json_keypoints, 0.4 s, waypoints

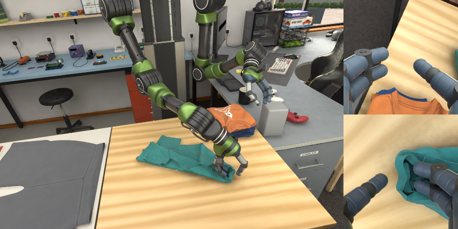R 672 131 44, 13 19 -97, -52 -82 -23, 31, tips 0 -24 145, 12 23 146, -12 23 147. L 481 328 206, 70 13 -70, 27 -96 10, 30, tips 0 24 146, 12 -23 146, -12 -23 147. Base. Camera 1134 -121 632, -83 9 -55, 15 99 -7
{"right": {"points": [656.8, 108.6, 160.3, 685.3, 152.3, 49.3, 658.8, 110.7, 37.7], "thumb": [0.0, -24.5, 145.4], "index": [11.5, 23.3, 146.2], "middle": [-11.5, 23.4, 146.6]}, "left": {"points": [396.7, 312.9, 290.0, 487.8, 304.6, 208.4, 474.1, 352.3, 203.6], "thumb": [0.0, 24.2, 145.6], "index": [11.5, -22.6, 146.2], "middle": [-11.5, -23.0, 146.5]}, "base": [0.0, 0.0, 0.000]}

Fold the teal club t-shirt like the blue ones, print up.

{"right": {"points": [661.2, 114.0, 173.0, 694.1, 162.1, 65.1, 667.0, 122.0, 50.8], "thumb": [0.0, -24.2, 145.3], "index": [11.5, 24.2, 146.1], "middle": [-11.5, 22.8, 146.6]}, "left": {"points": [396.0, 313.1, 290.5, 487.0, 304.5, 208.8, 473.3, 352.5, 203.9], "thumb": [0.0, 24.5, 145.7], "index": [11.5, -22.9, 146.3], "middle": [-11.5, -22.9, 146.0]}, "base": [0.0, 0.5, 0.000]}
